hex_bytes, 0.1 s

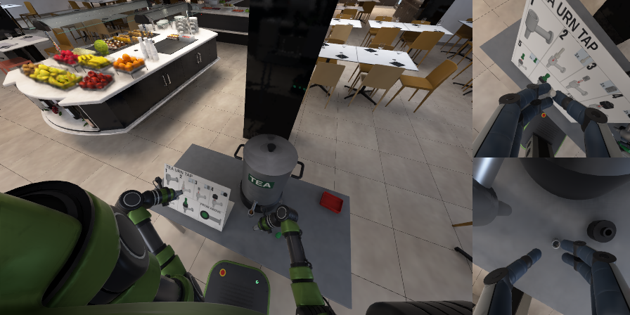R 145 920 247, -4 99 13, 96 1 27, 30, tips 0 -24 145, 12 23 147, -12 23 147. L -298 712 334, 2 90 43, 94 -16 30, 0, tips 0 10 145, 12 -9 147, -12 -4 145. Base. Camera 991, 0 78 63, 100 0 0

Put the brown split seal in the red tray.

84479A6F980F88188FC44800800800800800800800800800800800800800800800FFF800800800800800800800800800800800800
